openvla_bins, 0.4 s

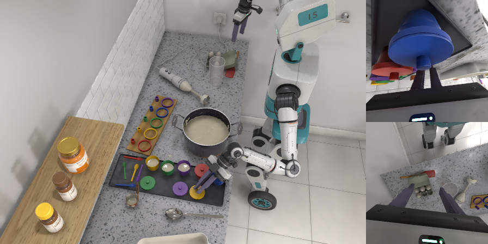R 318 -501 1863, -6 60 80, -58 63 -52, 85. L 70 318 1517, -65 73 21, 55 64 -54, 15. Base. Camera 2320, -1 -63 -77

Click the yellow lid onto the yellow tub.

128 128 128 128 128 128 169 119 110 111 128 128 128 0 128 128 128
